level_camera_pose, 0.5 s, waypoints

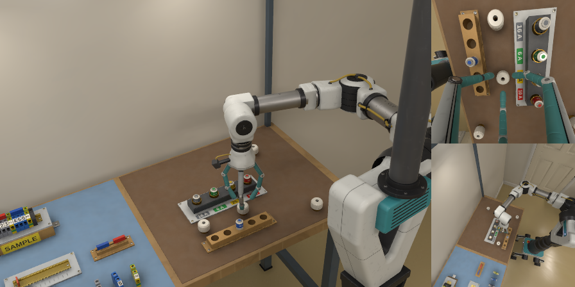R 33 1033 1120, 0 100 0, 11 0 99, 49, tips 0 -31 200, 27 15 200, -27 15 199. Base. Camera 1090, -3 59 81, 100 5 0
R508758530500600500511500599049t500500500i500500500m500500500 B500500500

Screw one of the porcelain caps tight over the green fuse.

R508766530500600500511500599050m499500501
